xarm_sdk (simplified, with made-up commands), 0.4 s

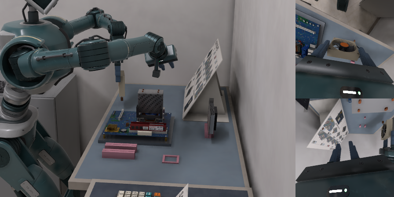R 528 1 254, 28 75 -60, -95 14 -28, 26. L 322 219 149, 0 0 -100, -9 100 0, 91. Base. Camera 448 -1676 708, 0 94 -33, 100 0 0
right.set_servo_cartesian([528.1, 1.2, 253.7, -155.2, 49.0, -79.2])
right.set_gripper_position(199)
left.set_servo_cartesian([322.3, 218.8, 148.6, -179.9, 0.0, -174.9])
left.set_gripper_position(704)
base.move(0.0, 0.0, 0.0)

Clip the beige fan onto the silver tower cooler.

right.set_servo_cartesian([528.0, 1.1, 253.9, -155.2, 49.0, -79.2])
left.set_servo_cartesian([344.9, 202.1, 173.8, -180.0, -0.1, -139.8])
left.set_gripper_position(627)
base.move(0.0, 0.1, 0.0)
